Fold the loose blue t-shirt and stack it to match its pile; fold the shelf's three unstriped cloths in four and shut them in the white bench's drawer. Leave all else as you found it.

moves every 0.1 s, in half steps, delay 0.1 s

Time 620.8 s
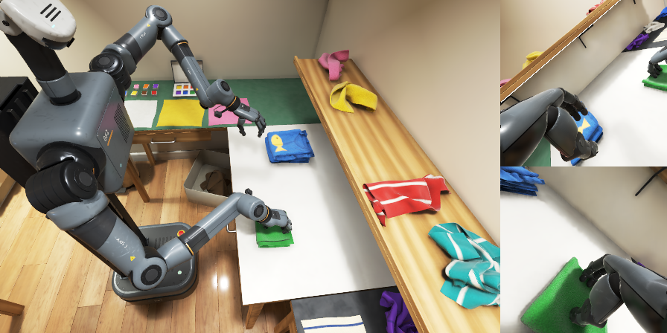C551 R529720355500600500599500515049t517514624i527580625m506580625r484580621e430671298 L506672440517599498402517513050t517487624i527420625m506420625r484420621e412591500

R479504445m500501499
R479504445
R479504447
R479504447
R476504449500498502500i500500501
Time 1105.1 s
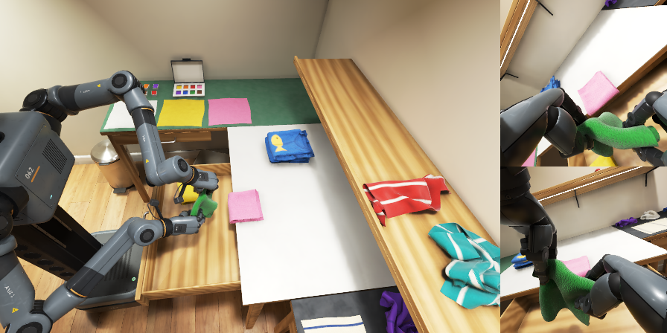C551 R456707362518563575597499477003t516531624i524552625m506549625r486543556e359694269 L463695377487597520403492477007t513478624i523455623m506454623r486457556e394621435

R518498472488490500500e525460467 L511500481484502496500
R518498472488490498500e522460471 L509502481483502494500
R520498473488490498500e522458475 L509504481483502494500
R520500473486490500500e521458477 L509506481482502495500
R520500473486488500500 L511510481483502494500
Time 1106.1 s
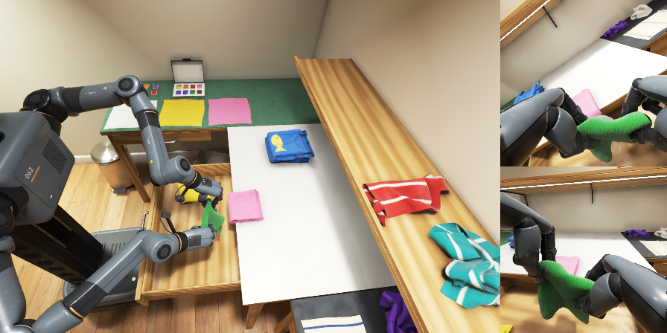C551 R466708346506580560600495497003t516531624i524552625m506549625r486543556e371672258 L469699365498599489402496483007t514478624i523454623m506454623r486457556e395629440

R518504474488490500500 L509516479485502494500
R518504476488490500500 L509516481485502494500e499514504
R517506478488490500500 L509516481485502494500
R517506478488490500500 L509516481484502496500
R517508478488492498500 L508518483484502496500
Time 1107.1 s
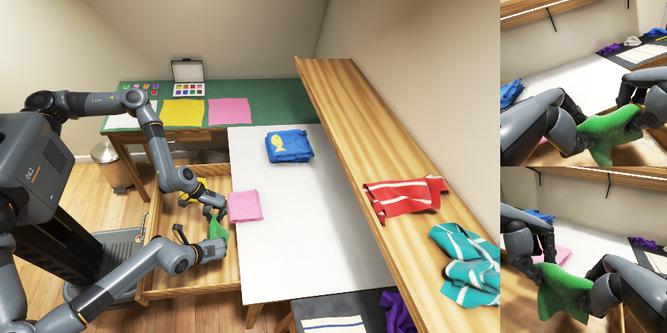C551 R475713334498591542599496514003t516531624i524552625m506549625r486543556e378663258 L475708354507593464401502486007t514478624i523454623m506454623r486457556e395641441

R508506487494494501500 L504514488492500497500
R505502493 L503508494494500497500
R502502498498500500500 L500502498
hold
hold
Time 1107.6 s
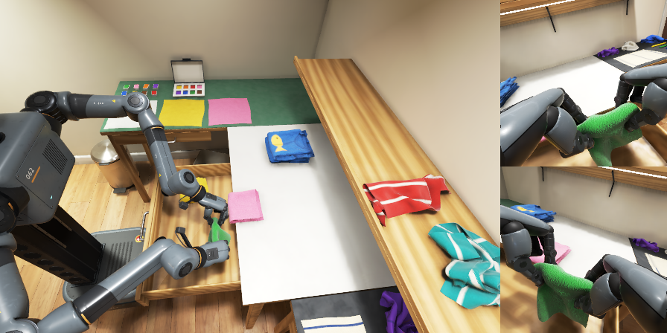C551 R476714332497592540599496517003t516531624i524552625m506549625r486543556e379662258 L475710353509591460401503486007t514478624i523454623m506454623r486457556e395644440

hold
hold
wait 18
R495502505500500498500 L495502505500504498500
R492506513501500496500 L492506511501506496500
R490510517499500494500 L492510515503508494500
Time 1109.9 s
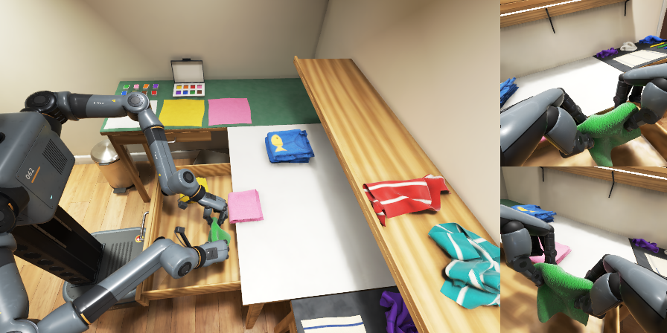C551 R476715334498592540599495517003t516531624i524552625m506549625r486543556e379663258 L475711354509591461401505488007t514478624i523454623m506454623r486457556e394645442

R492510517499500492500 L490510517503508494500
R492512517501500492500 L490512517503510492500
R489514519501500492500 L491514519503510492500e495504518
R491514521501500492500 L490516517503512492500
R491516521501498490500 L489518519503512492500
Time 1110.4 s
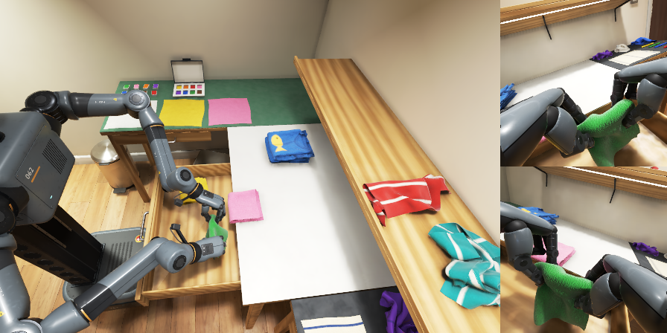C551 R473718339505592540598488516003t516531624i524552625m506549625r486543556e376669259 L472714358512592463401513498007t515477624i523454624m506454623r486457556e392646448

R493520521501498490500 L491520521505512491500
R495520521501500490500 L495520521505512491500
R496524526500502488500 L495524523505510491500
R498526528500502488500 L497526524506510489500
R498528526500500488500 L497528524506510489500
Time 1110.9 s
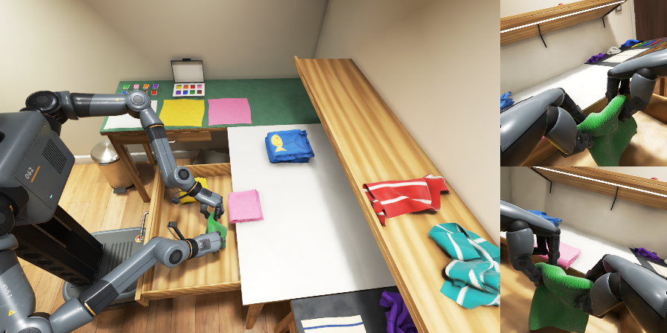C551 R472724346514590540596478516002t517532624i524553625m506549625r486543556e373680264 L471721364518593467403522509007t516477624i523453624m506454623r486457556e389652453

R499530524500500488500 L497528524506510489500
R499528520502500486500 L497526518506510487500
R498524512502500486500m500480487 L499522510506510487500e491522507
R496520501499500490500 L496518501503506492500
R491516493 L489516492501502496500
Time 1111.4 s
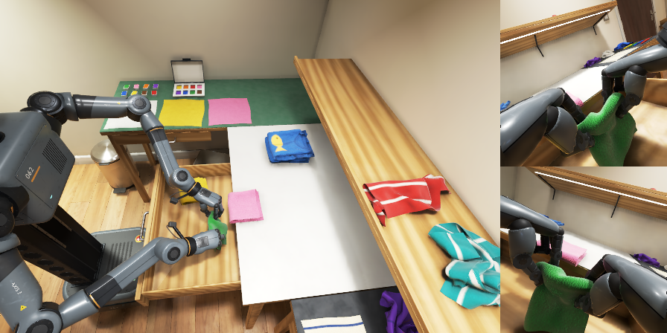C551 R472731350524588541593467516002t517532624i524553625m506550625r486543556e368691270 L470727368525592470407531518007t516477624i523453624m506453624r486457556e386658456

R484514484501500496500 L482514483501502496500
R477510480 L477510479
R475510478 L473510476500500498500
R475510476500500498500e472498484 L475510476
R477512479e476494484 L479512479
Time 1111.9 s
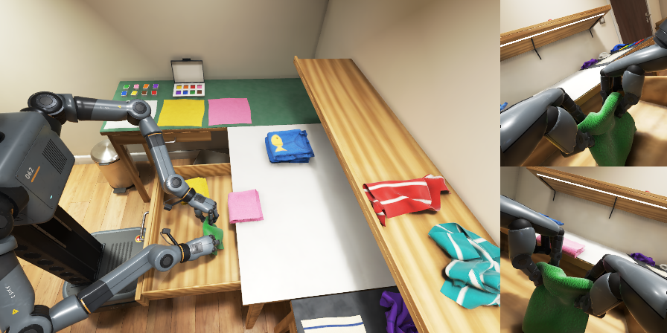C551 R466735344526588541592465516002t517532624i524553625m506550625r486543556e360692267 L464731363527592471408533519007t516476624i523453624m506453624r486457556e385663454

R480510481500500502500e482492485 L480510481
R484510484499500504500 L482510483499500504500
R484510484499500504500 L482510485499500506500
R484508484499500506500 L484508486499500506500
R484506486501500506500 L486508486
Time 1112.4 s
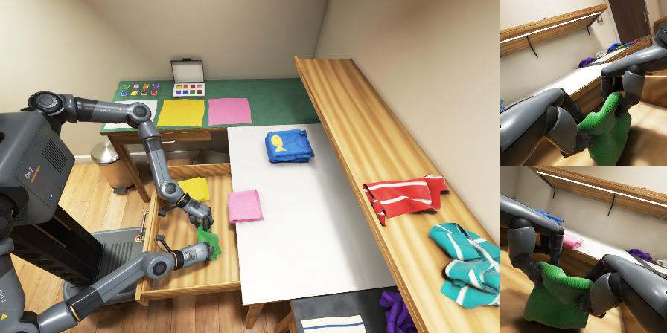C551 R461738339523589540594468516002t517532624i524553625m506550625r486543556e357689263 L459734358524592470406530518007t516476624i523453624m506453624r486457556e385665452

R486508486499500504500 L488506486499502504500
R488508488499500504500 L488506488499502506500
R489504490499500504500 L490506488
R489504490 L491504491500500502500
R493504495500498502500 L495502495500500502500
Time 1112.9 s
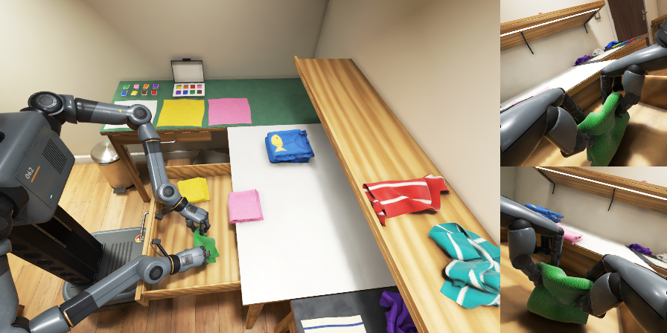C551 R458739336520589540595472516002t517532624i524553625m506550625r486543556e354687260 L456735355521593469406527519007t516477624i523453624m506453624r486457556e386666450

R498500498
hold
hold
hold
R494502497500500502500 L495502495500500502500
R491504493 L489504492499500504500e505494495
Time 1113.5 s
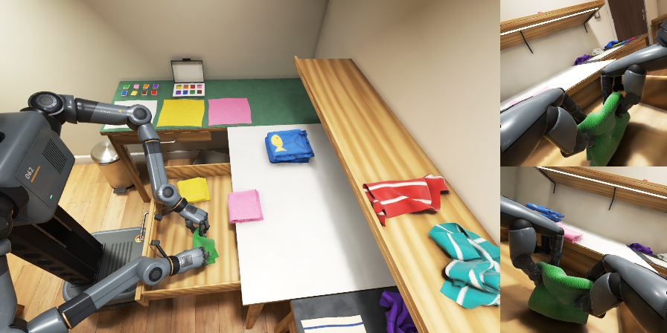C551 R458739336519590540595473517002t517532624i524553625m506549625r486543556e355686260 L456736354520593469405526519007t516477624i523453624m506453624r486457556e386666450

R487506490499500504500 L485508490501500506500
R485506490499500506500 L485508490501500506500
R483508490499500506500 L485510490499500506500
R483510490499500506500 L483512490499500508500
R483510490499500506500 L483514490499500508500
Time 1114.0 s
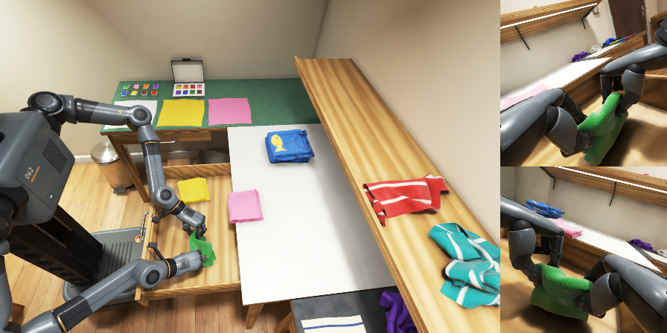C551 R454742333515591540596477517002t517532624i524553625m506549625r486543556e353683257 L452738351515594469404521518007t516477624i523453624m506454623r486457556e387666448

R481512489499500508500 L482514487499500508500
R481514489499500508500 L483518490501500508500
R483514490501500508500 L483520492501500510500
R483516492499500510500 L485520492499500510500
R483516494499500510500 L485520492499500510500e501502492
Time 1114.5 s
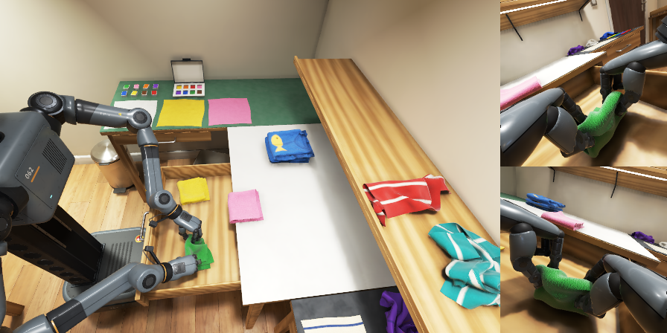C551 R449745330508592539597484516002t517532624i524553625m506549625r486543556e352680255 L447743348508595469403514518007t516477624i523453624m506454623r486457556e387668446

R485516494499500508500 L484522496499500510500e501502492
R487518494499500508500 L488520496499500508500e501504494
R488516496499500508500 L490520497499500506500e499508494
R490516497499500508500 L492518499499500506500e501502494
R492514499499500506500 L492516499499500506500e499502496
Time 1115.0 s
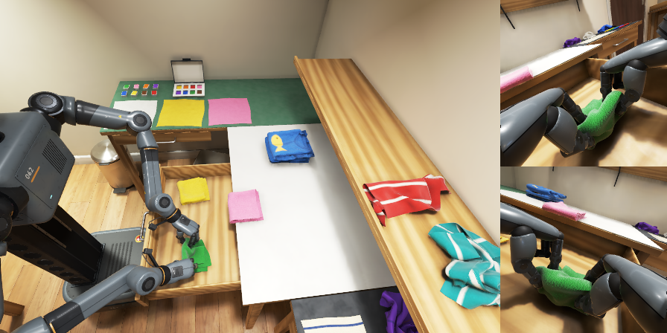C551 R445750328501592538598492516002t516532624i524552625m506549625r486543556e353678254 L444749347501595467402507518007t516477624i523453624m506454623r486457556e387669444

R494512499499500504500 L494514499499500506500
R496506499
hold
hold
R498500500t505537483i499482492m500485490r500500501 L498502502t505461485i499514493m500512493r500500501
R496500499t502516494i500501499m500504497r500499504 L496502501t503480495i501495501m500493500r500501505
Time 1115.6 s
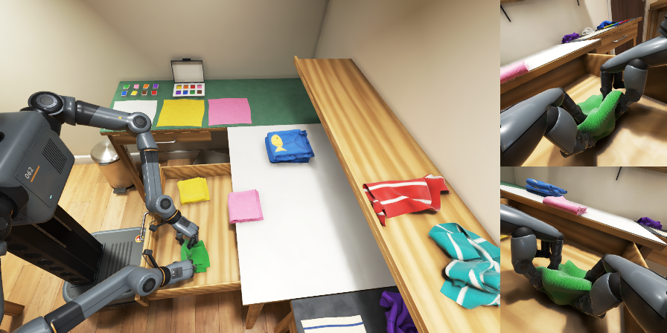C551 R443752328499593538599494516002t516532624i524552625m506549625r486543556e353678254 L442751347499594467402505518007t516477624i523453624m506454623r486457556e386670444

R494498499t501489499i502523500m500526500r500498508 L494500501t501503499i503471503m500476502r500503507
R494498499t500478500i503528500m500531501r500499507 L494498501t501513500i503467501m500466502r500501506
R496498499t500474500i502526498m500528500r500500506 L496498499t500518500i503474499m500469500r500500506
R496498499t500483500m500515499r500499504 L496498499t500514500i502484497m500480499r500500504
R496498499t500495499i500505499m500505499 L496498499t500504500i501494499m500493500
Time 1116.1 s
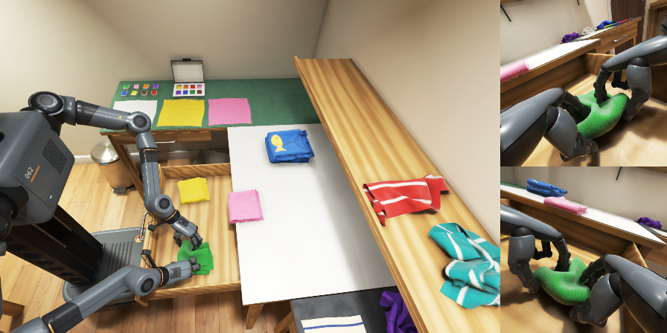C551 R442752328499593538599495516057t517510624i527583624m506583625r487541566e352678253 L441751347498594467402505518056t517490624i527418625m506416624r487459566e386670444

R496498499t500501500i500500501r500499501 L496498501i500498500m500500501
R496496499m500499500 L494498499m500502500
R496496499i500499500 L496498499t500499500i500501500m500502500
R496498499 L496498499
R496498499 L496498501
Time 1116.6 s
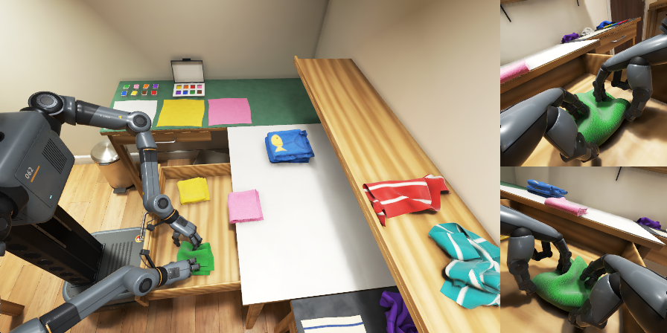C551 R441751328499593538599495516056t517510624i527583625m506583624r487540567e351677253 L440750347498594467402505518056t517490624i527417625m506417625r487460566e386670445

R496498501 L496498501
R496498501 L496498501
R496498499 L496496501
R496496499 L496496501
R496494499 L496496499
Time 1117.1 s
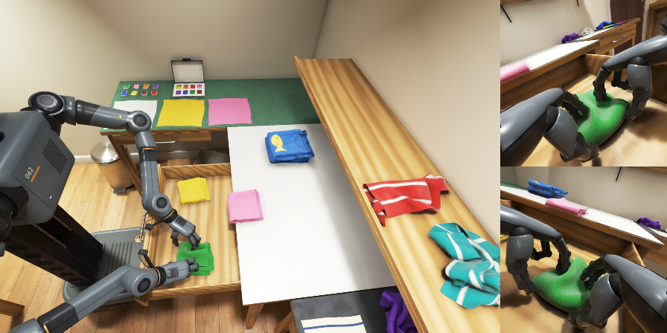C551 R440750328499593538599494516056t517511624i527583625m506583624r487540567e350677252 L439749347498594467402504518056t517490624i527417625m506417625r487460566e386670446

R496494499 L496494499
R496490499 L496488501500500498500
R496484497500500498500 L495484503501500496500
R496476497 L497478506
R496470497500500498500 L495472503500500498500
